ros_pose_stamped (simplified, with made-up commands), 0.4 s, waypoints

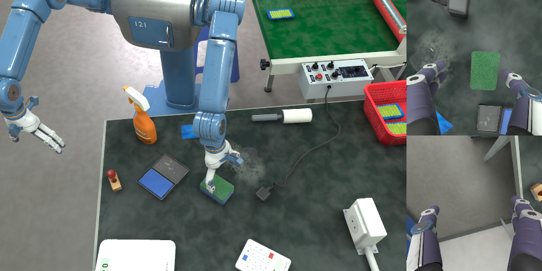R 659 -225 894, 0 0 -100, 0 100 0, 126, tips 0 -75 146, 12 74 147, -12 74 147. L 613 348 824, 5 21 -98, 90 -43 -4, 104, tips 0 61 146, 12 -60 147, -12 -60 147. Camera 1135 399 1776, -56 -12 -82, -21 98 0
right_pose: {position: {x: 0.6587, y: -0.2252, z: 0.8940}, orientation: {x: 0.000, y: -1.000, z: 0.000, w: 0.001}}
right_gripper: {position: 0.1261}
right_thumb: {thumb_x: 0.0000, thumb_y: -0.0749, thumb_z: 0.1456}
right_index: {index_x: 0.0115, index_y: 0.0736, index_z: 0.1467}
right_middle: {middle_x: -0.0115, middle_y: 0.0736, middle_z: 0.1467}
left_pose: {position: {x: 0.6132, y: 0.3483, z: 0.8242}, orientation: {x: -0.841, y: -0.530, z: -0.078, w: 0.075}}
left_gripper: {position: 0.1042}
left_thumb: {thumb_x: 0.0000, thumb_y: 0.0613, thumb_z: 0.1458}
left_index: {index_x: 0.0115, index_y: -0.0600, index_z: 0.1471}
left_middle: {middle_x: -0.0115, middle_y: -0.0600, middle_z: 0.1471}

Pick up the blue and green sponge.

right_pose: {position: {x: 0.6588, y: -0.2252, z: 0.8930}, orientation: {x: 0.000, y: -1.000, z: 0.000, w: 0.001}}
left_pose: {position: {x: 0.6161, y: 0.3458, z: 0.8197}, orientation: {x: -0.841, y: -0.530, z: -0.078, w: 0.074}}
left_gripper: {position: 0.0947}
left_thumb: {thumb_x: 0.0000, thumb_y: 0.0533, thumb_z: 0.1458}
left_index: {index_x: 0.0115, index_y: -0.0540, index_z: 0.1471}
left_middle: {middle_x: -0.0115, middle_y: -0.0540, middle_z: 0.1471}
